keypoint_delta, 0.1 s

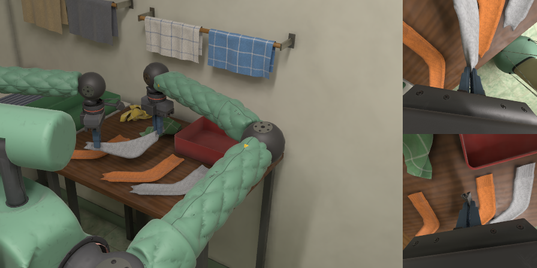R -141 782 1445, 0 100 0, 83 1 -56, 4. L -337 781 1345, 0 100 0, 0 0 -100, 4. Camera 903, 1 48 88, 100 -2 0

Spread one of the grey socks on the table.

R526498481496501502504501497 L525498481501501495501501504
